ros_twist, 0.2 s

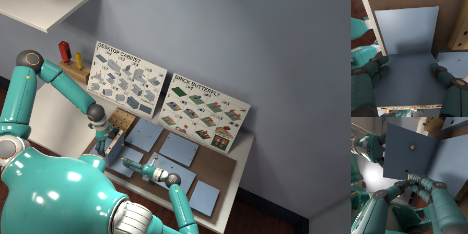R 309 -51 96, -2 99 -13, 29 -12 -95, 0, tips 0 -8 145, 12 9 147, -12 4 145. L 344 55 107, 1 -24 -97, 100 -9 3, 88, tips 0 53 145, 12 -51 147, -12 -52 146. Base. Camera -193 -351 1284, 58 14 -80, 41 -90 13

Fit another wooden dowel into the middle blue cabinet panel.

right_twist: {linear: {x: -0.030, y: 0.039, z: 0.001}, angular: {x: 0.18, y: 0.10, z: -0.15}}
right_gripper: {position: 0.000}
right_thumb: {thumb_x: 0.000, thumb_y: 0.000, thumb_z: 0.000}
right_index: {index_x: 0.000, index_y: 0.000, index_z: 0.000}
right_middle: {middle_x: 0.000, middle_y: 0.000, middle_z: 0.000}
left_twist: {linear: {x: 0.000, y: 0.000, z: 0.000}, angular: {x: 0.00, y: 0.00, z: 0.00}}
left_gripper: {position: 0.088}
left_thumb: {thumb_x: 0.000, thumb_y: 0.000, thumb_z: 0.000}
left_index: {index_x: 0.000, index_y: 0.000, index_z: 0.000}
left_middle: {middle_x: 0.000, middle_y: 0.000, middle_z: 0.000}
cmd_vel: {linear: {x: 0.000, y: 0.000}, angular: {z: 0.00}}
